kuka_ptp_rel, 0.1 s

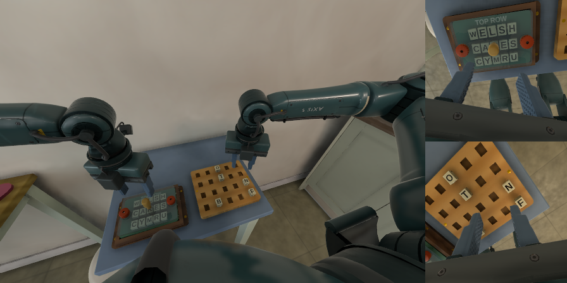R joints 104 54 -103 128 -88 85 -82, 366 -201 142, 7 -4 -100, -43 -90 1, 40. L joints 111 36 -105 123 -77 79 -118, 351 105 162, 0 0 -100, -36 -93 -1, 60. Torso joints 378. Base. Camera 110 -24 494, 72 -22 -65, -29 -96 0

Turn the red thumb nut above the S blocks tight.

L: PTP_REL {A1 0.89, A2 3.66, A3 0.38, A4 1.45, A5 0.61, A6 1.49, A7 -1.96}
